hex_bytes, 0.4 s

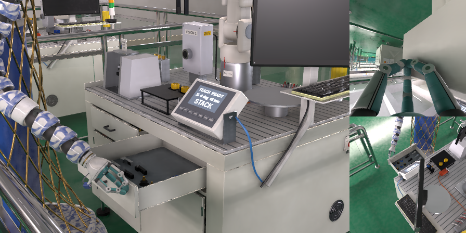R -184 719 1370, 78 56 -29, 55 -38 74, 0, tips 0 -9 148, 5 -1 146, -7 3 147. Camera 804, 0 32 95, 100 1 0

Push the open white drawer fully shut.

864B619C28529448E1FFF8007F0804807810804800800800
